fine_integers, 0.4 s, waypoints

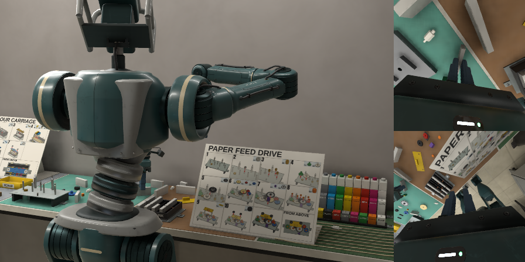R 377 -129 1115, -2 0 -100, -56 -83 1, 19. L 582 198 839, -1 0 -100, -78 -62 0, 8. Base. Camera -1216 -680 1408, 93 33 -17, 34 -94 1
37690,-12903,111509,29971,-9255,-238,1886,58248,19777,83855,-28293,13629,96,788,0,0,0

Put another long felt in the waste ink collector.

37669,-12919,111510,29971,-9258,-238,1886,58198,19749,85405,-28321,13569,96,0,-16,-11,1
